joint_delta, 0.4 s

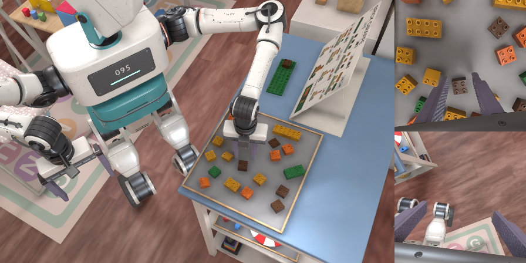R joints -25 135 41 117 129 -79 48, 370 -241 990, 0 0 -100, 0 -100 0, 128. L joints 106 47 -114 104 -82 76 12, 455 233 816, -1 1 -100, 67 74 0, 46. Torso joints 270. Camera 932 -99 1829, -53 20 -82, 50 86 -11

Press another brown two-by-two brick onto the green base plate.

R500499500499501499499500 L491461508467508494510500
